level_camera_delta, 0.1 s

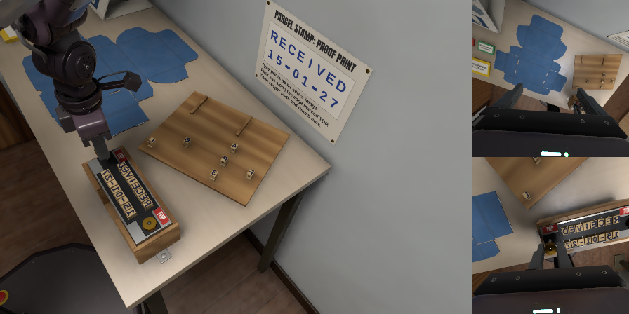R -224 518 403, 0 100 0, 48 0 -88, 24. L -226 240 748, 0 100 0, 82 0 -57, 110. Base. Camera 635, 7 79 61, 100 -8 0

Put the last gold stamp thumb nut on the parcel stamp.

R500506501500500500476 L500500500 B500500500
